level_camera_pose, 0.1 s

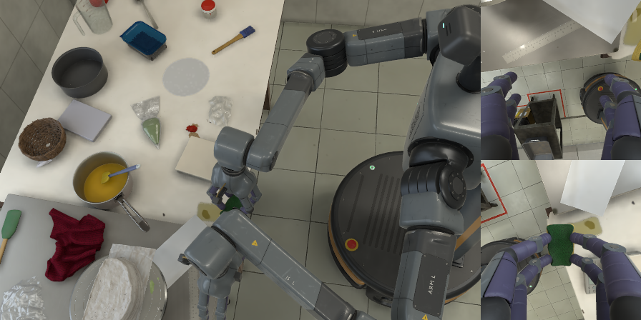R -137 1195 501, -10 99 -12, -88 -3 47, 32, tips 22 -26 176, 22 26 176, -22 27 176, -22 -27 176. L -149 1149 266, 0 100 0, 34 0 94, 151, tips 22 88 176, 22 -88 176, -22 -88 176, -22 88 176. Camera 1952, -9 88 47, 100 10 0
R466799375490599488412497547032t500500500i500500500m500500500r500500500 L463787316500600500534500594151t500500500i500500500m500500500r500500500

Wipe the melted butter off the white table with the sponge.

R466802375490599488412497547028t500502500i500497499m500497499r500503499
